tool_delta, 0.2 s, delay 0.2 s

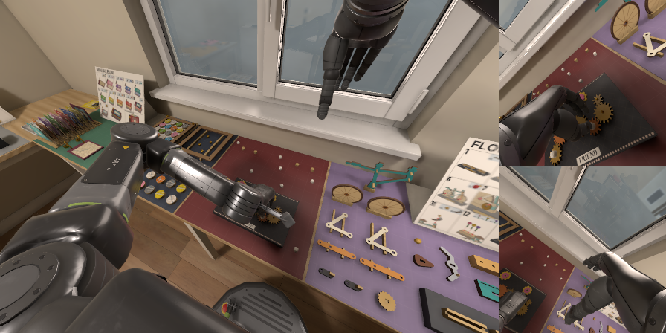R 137 143 300, 0 100 0, 40 0 92, 96, tips 15 -12 123, 21 106 124, 4 106 125, -13 107 122, -28 104 102. L 34 519 272, -1 100 -1, -46 -1 -89, 15, tips 15 -31 124, 24 -62 125, 6 -62 125, -9 -40 65, -21 -38 59. Camera 575, -2 74 67, 100 3 0

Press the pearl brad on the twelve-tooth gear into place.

R500498499 L501499512t500500500i500500500m500501500r500499500l500499501
